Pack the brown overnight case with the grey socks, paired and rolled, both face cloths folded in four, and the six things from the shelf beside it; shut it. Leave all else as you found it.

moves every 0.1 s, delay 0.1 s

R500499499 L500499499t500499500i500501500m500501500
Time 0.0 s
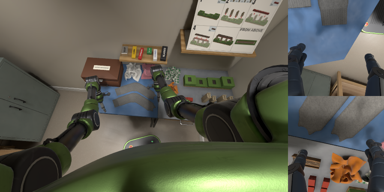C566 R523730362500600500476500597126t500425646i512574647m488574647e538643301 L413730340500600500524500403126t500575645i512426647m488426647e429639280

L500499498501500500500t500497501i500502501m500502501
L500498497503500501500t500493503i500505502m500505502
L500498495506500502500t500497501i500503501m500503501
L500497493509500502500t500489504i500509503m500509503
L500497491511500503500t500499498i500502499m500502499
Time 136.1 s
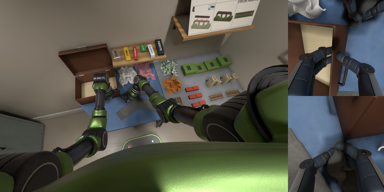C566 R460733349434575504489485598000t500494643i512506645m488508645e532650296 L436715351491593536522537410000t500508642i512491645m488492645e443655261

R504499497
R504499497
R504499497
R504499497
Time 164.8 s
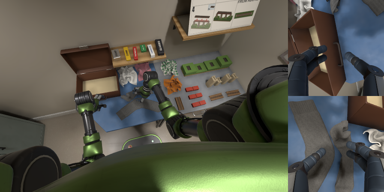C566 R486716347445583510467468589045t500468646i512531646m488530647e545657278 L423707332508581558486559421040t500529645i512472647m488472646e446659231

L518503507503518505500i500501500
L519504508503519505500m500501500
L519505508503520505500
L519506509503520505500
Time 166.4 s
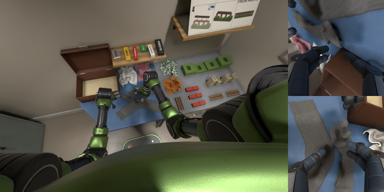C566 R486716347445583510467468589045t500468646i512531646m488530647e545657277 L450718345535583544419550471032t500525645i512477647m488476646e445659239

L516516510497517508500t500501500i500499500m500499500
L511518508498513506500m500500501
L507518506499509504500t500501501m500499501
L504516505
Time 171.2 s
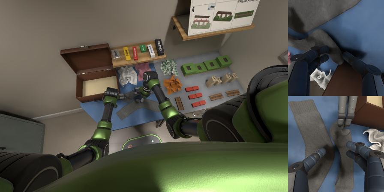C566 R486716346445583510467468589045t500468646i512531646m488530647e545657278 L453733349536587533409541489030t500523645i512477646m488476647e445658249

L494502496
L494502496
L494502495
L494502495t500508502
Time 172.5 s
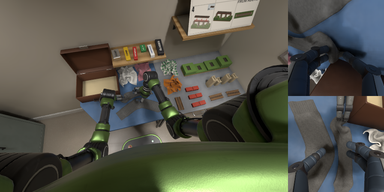C566 R486716347445583510467468589045t500468646i512531646m488530647e545657278 L448733347536587533409541489030t500524645i512477646m488476647e445658246

hold
hold
hold
Lt500509502
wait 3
L500498498
L499496497
L500492497
L500489497
L500487496t500496499i500501500m500502499
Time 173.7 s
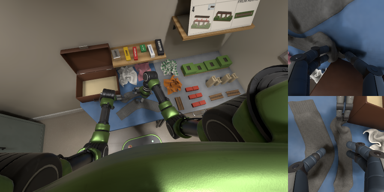C566 R486716346445583510467468589045t500468646i512531646m488530647e545657277 L448731346536587533409541489037t500530647i512477646m488476647e445658245

L500486496t500488497i500504499m500505499
L499487494t500494499i500500501m500499500
L498487493t500499499i500500501m500501500
L496488491t500502500i500499500m500499500
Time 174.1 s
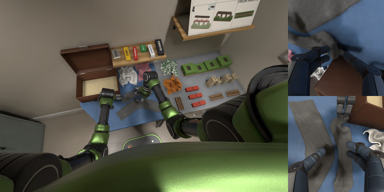C566 R486716346445583510467468589045t500468646i512531646m488530647e545657277 L448727345536587533409541489028t500524645i512478646m488479646e445658243

L494489490i500499500m500498500
L492490488i500498500m500497500
L491491486t500501500i500497500
L490492485
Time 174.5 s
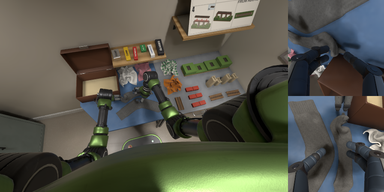C566 R486716346445583510467468589045t500468646i512531646m488530647e545657277 L446723342536587533409541489032t500526645i512477647m488477646e445659240

L490493485
L491495487
L493497490
L496498493
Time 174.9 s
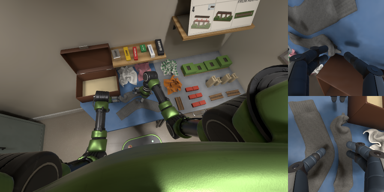C566 R486716346445583510467468589045t500468646i512531646m488530647e545657277 L443721337536587533410541489035t500526645i512475646m488475646e445659235

hold
hold
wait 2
L502500502
L503500505
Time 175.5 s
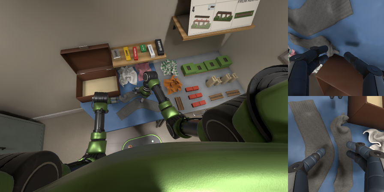C566 R486716346445583510467468589045t500468646i512531646m488530647e545657277 L442721336536587533410541489035t500526645i512475646m488475646e445659233

L505500508
L507501510
L508502512
L509503513
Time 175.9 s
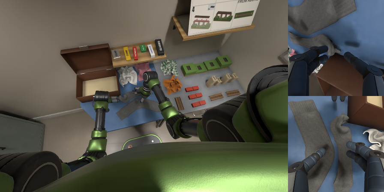C566 R486716347445583510467468589045t500468646i512531646m488530647e545657278 L443721338536587533410541489035t500526645i512475646m488475646e445659236

L508504513
L508505512
L507505512
L507506512
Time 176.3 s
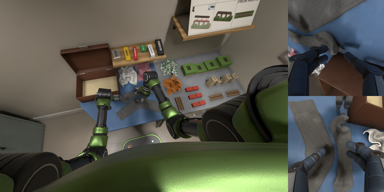C566 R486716346445583510467468589045t500468646i512531646m488530647e545657277 L446722343536587533410541489035t500526645i512475646m488475646e445659240

L506506511500500501500
L506507510
L505508509
L505509509
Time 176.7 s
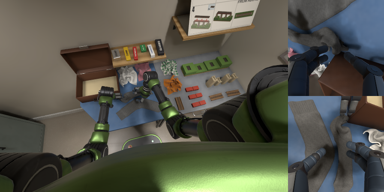C566 R486716346445583510467468589045t500468646i512531646m488530647e545657277 L448725347535588533409540489035t500526645i512475646m488475646e445658245

L504510508
L504511507
L503510505
L502507504
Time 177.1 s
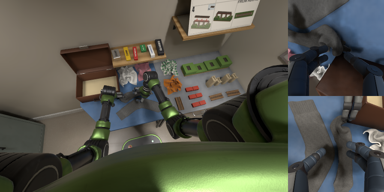C566 R486716346445583510467468589045t500468646i512531646m488530647e545657277 L449728350535588533409540489035t500526645i512475646m488475646e445658249

L501504501
hold
L501500499
hold
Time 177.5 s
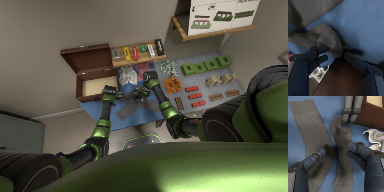C566 R486716346445583510467468589045t500468646i512531646m488530647e545657277 L450731351535588533409540489035t500526645i512475646m488475646e445658250

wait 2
L500500499
L500501499
L500502499
L500503499
L500503499
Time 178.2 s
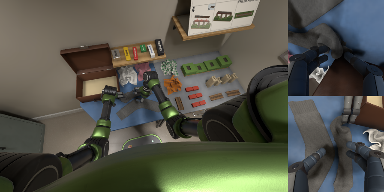C566 R486716346445583510467468589045t500468646i512531646m488530647e545657277 L450731351535588533409540489035t500526645i512475646m488475646e445657250

L500503499
L500503499
hold
L500503500
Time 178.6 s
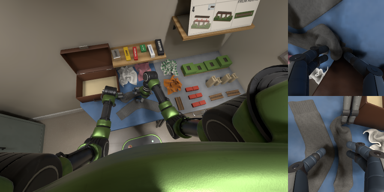C566 R486716346445583510467468589045t500468646i512531646m488530647e545657277 L450732351535588533409540489034t500526645i512475646m488475646e445657251

L501502500t500501501
L500501499
L499501497
L498501495t500503501
L497501493t500504501
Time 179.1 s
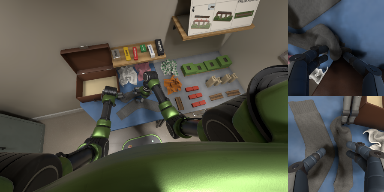C566 R486716347445583510467468589045t500468646i512531646m488530647e545657278 L450732352535588533409540489032t500524645i512474646m488475646e445657251

L496501492
L496502492t500505501
L496502493
L496502493t500506502
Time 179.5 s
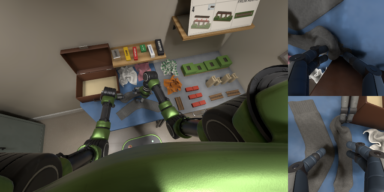C566 R486716346445583510467468589045t500468646i512531646m488530647e545657277 L449732350535588533409540489032t500524645i512474646m488475646e445658249

L496502493
L496502492t500507502
L496502492
R500499499 L496502491t500508501
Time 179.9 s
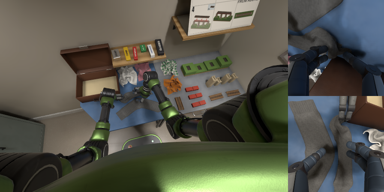C566 R486716346445583510467468589045t500468646i512531646m488530647e545657277 L447732348535588533409540489032t500524645i512474646m488475646e445658247

L496502491
L496503491t500508501
L495502492
L495502492
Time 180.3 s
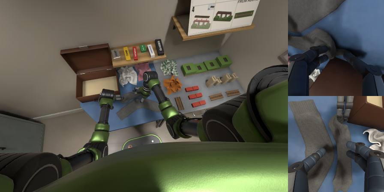C566 R486716346445583510467468589045t500468646i512531646m488530647e545657277 L446732346535588533409540489034t500525645i512474646m488475646e444658245

L495502491t500508501
L495502491
L495503491
L496503491t500508501
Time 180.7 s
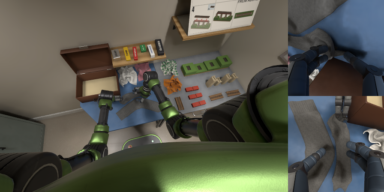C566 R486716346445583510467468589045t500468646i512531646m488530647e545657277 L445732345535588533409540489034t500526645i512474646m488475646e444658243

L496502492t500508502
L496502492
L496502492
L496503492
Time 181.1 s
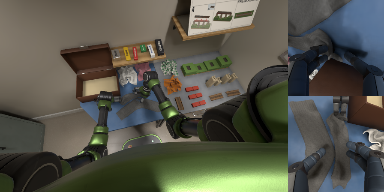C566 R486716347445583510467468589045t500468646i512531646m488530647e545657278 L444732343535588533409540489035t500527646i512474646m488475646e444659242

L496503492
Lt500506501
hold
hold
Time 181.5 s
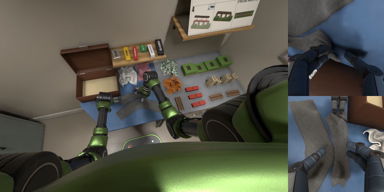C566 R486716347445583510467468589045t500468646i512531646m488530647e545657278 L442732341535588533409540489035t500527646i512474646m488475646e444659240

hold
Li500501500
Lt500506501
Lt500499500m500501500
L501503497499499501500t500493498i500505499m500505499
L501503498499499503500t500486495i500510497m500510497
L502502499499499503500t500478491i500518494m500517494
L502500500499499504500t500481493i500516495m500515495
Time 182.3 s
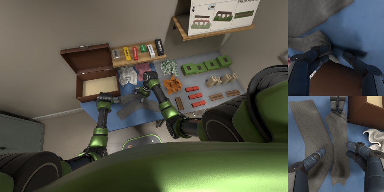C566 R486716346445583510467468589045t500468646i512531646m488530647e545657277 L443733341533588533409539488025t500521644i512478646m488479645e445659240

L502500500499499504500t500485494i500514496m500513496
L502501500499499504500t500512507i500493504m500492505
L502501499499499504500t500515508i500490506m500490506
L501501499499499504500t500512507i500492504m500492504
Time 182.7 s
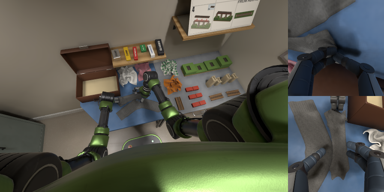C566 R486716346445583510467468589045t500468646i512531646m488530647e545657277 L443733341529590532407534487000t500504638i512492642m488492642e445659241

L502501500499499504500t500505503i500497502m500498502
L502500500499499504500t500500501i500501500m500501500
L502501500499499503500t500492497i500507498m500507498
L502501500499499503500t500485493i500513495m500513495
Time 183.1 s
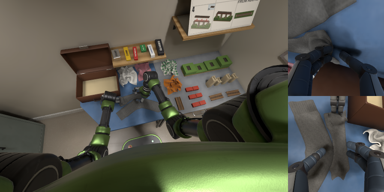C566 R486716346445583510467468589045t500468646i512531646m488530647e545657277 L443734341524592531406530485015t500516645i512484647m488484647e445659242

L502501501499499504500t500477488i500519492m500519492
L502500500499499504500t500485493i500514495m500513495
L501501500499499504500t500509506i500495504m500495504
L501501499499499504500t500508507i500497504m500497504
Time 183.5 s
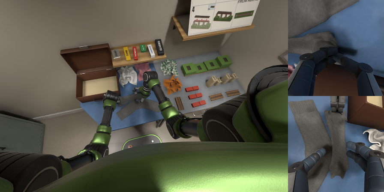C566 R486716346445583510467468589045t500468646i512531646m488530647e545657277 L444734341520593530405525484000t500501638i512496642m488496642e445658243

L501501500499499504500t500506505i500499503
L502501499499499503500t500500502i500501502m500502501
Lt500497501i500502502m500504501
Lt500496500i500502501m500504500
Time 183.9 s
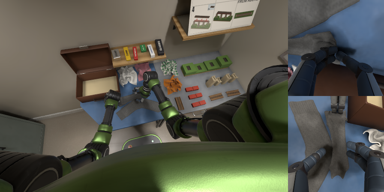C566 R486716346445583510467468589045t500468646i512531646m488530647e545657278 L444734342515594529404521482000t500509645i512495645m488493646e446658245

Lt500495500i500503501m500505500
Lt500495500i500503501m500505500
Lt500496499i500502500m500503499
Lt500490495i500506497m500508496
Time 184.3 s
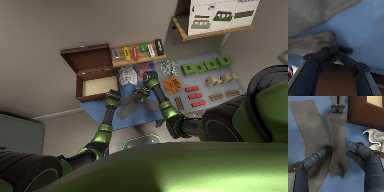C566 R486716347445583510467468589045t500468646i512531646m488530647e545657278 L444734342515595529404521482000t500506647i512497646m488496648e446658245

Lt500480489i500514493m500516492
Lt500473482i500521489m500522487
Lt500473482i500521489m500522487
Lt500475483
hold
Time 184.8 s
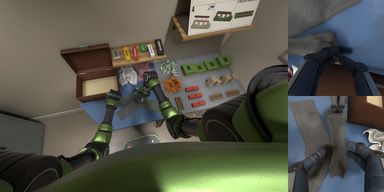C566 R486716347445583510467468589045t500468646i512531646m488530647e545657278 L444734342515594529404521482000t500500643i512499645m488500646e446658245

hold
Lt500478485
hold
Lt500478485
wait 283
R501500499 L499499499500500501500
R502500500 L499496499t500480487i500517491m500517490
R504499500501500501500 L500491499500500502500t500487492i500511494m500511494
R505499500 L502487499500500502500t500499499i500502499m500501499
R506499500502500502500 L503486500500500503500t500514502i500488501m500487501
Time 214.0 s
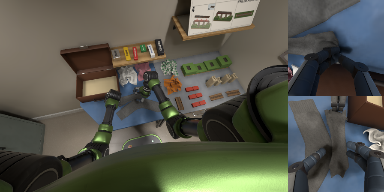C566 R486716347444583510467467589045t500468646i512531646m488530647e545657277 L444733342514595529404520481000t500500643i512499645m488500645e446658245

R506499501 L504488500500499503500t500508502i500494501m500493501
R507500501502501501500 L505492502499499504500t500514502i500487501m500486501
R507500501502501501500 L507496503498499504500t500505501i500495501m500495501
R507500501502500502500 L510499505497499504500t500510500i500490500m500490500
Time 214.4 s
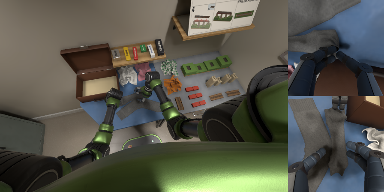C566 R488716347443581511468465588045t500468646i512531646m488530647e546657276 L445729342510595529403516481002t500510645i512491646m488491646e446658245

R507500501502500502500 L513499506497499505500t500503500i500497500m500497500
R507500501 L515499507497499505500t500509500i500491500m500491500
R507500501502500501500 L517498508498499505500t500503500i500496500m500496500
R507499501502500501500 L517499508497499505500t500508500i500492500m500492500
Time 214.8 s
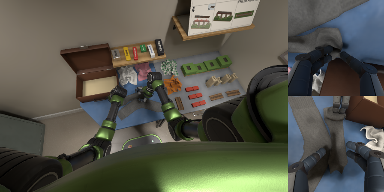C566 R491716348441580513469463587045t500468646i512531646m488530647e547658274 L449729344504597526403510479017t500518646i512484646m488484647e448658250

R506499500502500502500 L516499509497498505500t500503500i500497500m500496500
R506499500 L515500508497498504500t500507500i500493500m500493500
R507500501502501502500 L514500507498499504500t500503500i500496500m500496500
R507500501 L511503506498499503500t500505500i500495500m500495500
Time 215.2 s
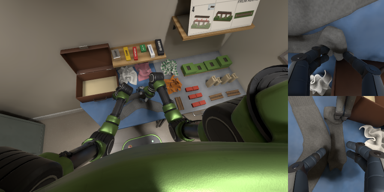C566 R493716348440579515470460587045t500468646i512531646m488530647e548658273 L454729347498598522403504477031t500524646i512477646m488477647e451656257

R506500500 L508507504498499503500
R504500500501500501500 L506512503
R503500500 L504514502
L502511501
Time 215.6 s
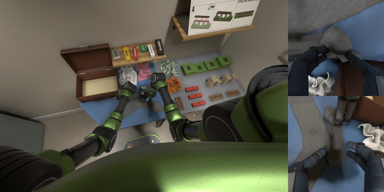C566 R495716349439577516471459586045t500468646i512531646m488530647e548658272 L458731349494598520403499476040t500529646i512473646m488472647e453654262

R501499499
Li500498501
hold
hold
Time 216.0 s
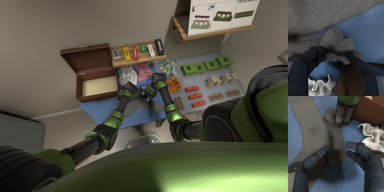C566 R495716349439577517471458586045t500468646i512531646m488530647e549658272 L458733350494598520403499476040t500530646i512474646m488472647e454654264

Lt500499500i500497502
Li500496502
hold
R499500500
Li500495501
Lt500500499
hold
Li500494502
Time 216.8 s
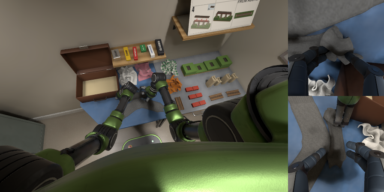C566 R495716349439577517471458586045t500468646i512531646m488530647e548658273 L458733350495598520403500476039t500529645i512473646m488472647e454654264

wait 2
Lt500500501
Li500494502
Li500493502
Li500493501m500500499
hold
Li500493501
hold
L500501498t500498500i500499501m500502501
Lt500492498i500504499m500504499
L500502498t500485496i500511498m500510498
Lt500481493i500515496m500513496
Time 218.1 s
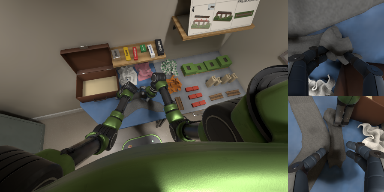C566 R495716349439577517471458586045t500468646i512531646m488530647e548658272 L458733350495598520403500476034t500525645i512474646m488474646e454654264

Lt500484494i500514496m500512497
R500499499 L499501499t500492498i500509499m500508499
Lt500500502i500503501m500502501
Lt500504503i500500502m500498502
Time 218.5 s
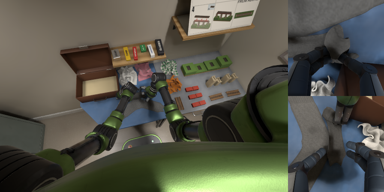C566 R495716349439577517471458586045t500468646i512531646m488530647e548658272 L458734349494598520403499476006t500510640i512486643m488487643e454654264

L499501499t500504503
Li500499502m500497502
Lt500503502i500498501
Lt500503502i500498502
Lm500499501
Lt500503501i500497502m500498501
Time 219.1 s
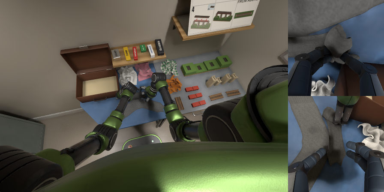C566 R495716349439577517471458586045t500468646i512531646m488530647e548658273 L458734350495598520403499476014t500516645i512486645m488483646e454654264

Lt500505501i500495502m500496501
Lt500506501i500493502m500496501
Lt500506501m500496501
L500501499t500505501i500492502m500496501
Lt500504500i500491502m500497500
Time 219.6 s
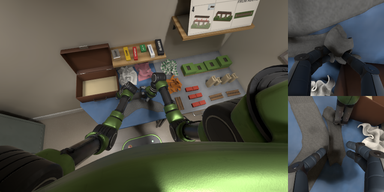C566 R495716349439577517471458586045t500468646i512531646m488530647e548658273 L458734350495598520403499476022t500521645i512484645m488480647e454654264

Lt500504500i500491502
Lt500501500i500495502m500501500
Lt500493498i500502500m500506498
Lt500485495i500509498m500512496
Lt500478491i500515495m500517494
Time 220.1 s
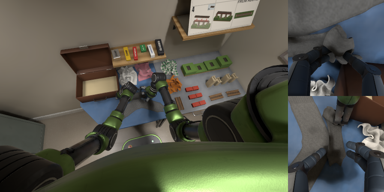C566 R495716349439577517471458586045t500468646i512531646m488530647e548658272 L458734350495598520403499476025t500522645i512482645m488480646e454654264

Lt500479490i500517494m500516494
L499501499t500486494m500512496
Lt500494499i500508498m500506499
L499501499t500498501i500505499m500502500
Lt500500502i500503500m500500501
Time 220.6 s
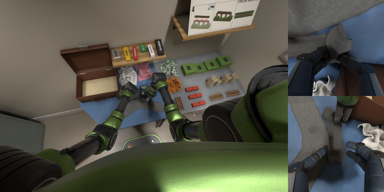C566 R495716349439577517471458586045t500468646i512531646m488530647e548658272 L458734350494598520403499476000t500507640i512490643m488492643e454654264

L500502499t500502502i500502500m500499501
Lt500503502i500501501
Lm500499501
L499501499t500501501i500501501
Lt500495498i500505499m500504499
Lt500488495i500510497m500510496
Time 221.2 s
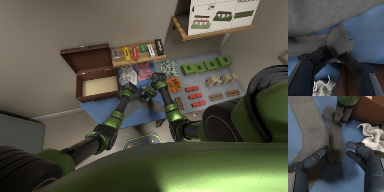C566 R495716349439577517471458586045t500468646i512531646m488530647e548658273 L458734350495598520403499476002t500509643i512491644m488491645e454654264

L499502499t500481490i500516493m500516493
Lt500481490i500517493m500515493
Lt500481490
Lm500515493
Li500517492
Li500518492
L499501499t500481489
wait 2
L496497499501500500500
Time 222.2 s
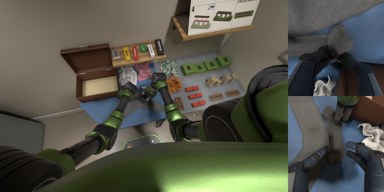C566 R495716349439577517471458586045t500468646i512531646m488530647e548658273 L458734350494598520403499476000t500506642i512492645m488494644e454654264

L493494498503501500500
L490491497
L490490497503501500500
L493491498503500501500m500516492
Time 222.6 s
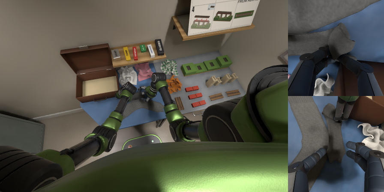C566 R495716349439577517471458586045t500468646i512531646m488530647e548658272 L456732349495597522403500477000t500506642i512493645m488494644e453654261

hold
hold
L500499499500500500500
hold
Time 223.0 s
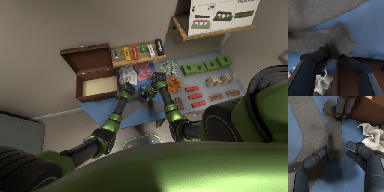C566 R495716349439577517471458586045t500468646i512531646m488530647e549658272 L455730349494597524403500476000t500506642i512493645m488494644e452655259

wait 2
L499499499
L496499499501500500500
L494499499
L493499499
